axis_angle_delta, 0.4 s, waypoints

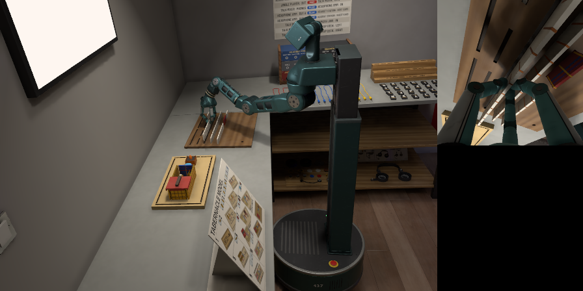R 607 -307 62, 0 17 -99, -100 0 0, 2, tips 0 -14 153, 6 4 150, -6 3 152. Base. Camera 107 1624 992, 21 -85 -48, -98 -17 -11

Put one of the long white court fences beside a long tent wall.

position: 2.2 2.7 7.6; rotation: -0.12 -0.18 0.98 27.5; gripper: 0.0; thumb: 0.0 1.5 -0.8; index: -1.4 -0.8 -1.0; middle: 1.7 -1.0 -1.2
base: 0.0 0.0 0.0
